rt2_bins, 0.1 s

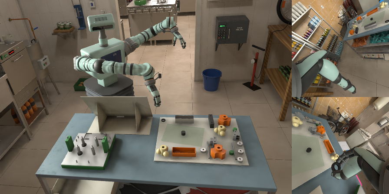R 685 -131 230, 0 1 -100, 90 -45 0, 25, tips 13 18 105, 20 56 106, 5 56 105. L 360 472 329, 0 0 -100, -100 0 0, 81, tips 13 10 103, 18 -89 104, 3 -89 105. Base. Camera 1523 -937 1003, -64 56 -53, 69 72 -9

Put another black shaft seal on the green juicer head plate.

0 138 112 128 128 128 127 222 128 128 128 128 128 128 128 128 128 128 128 128 128 128 128 0 128 128 128 128 128 128 128 128 128 128 128 128
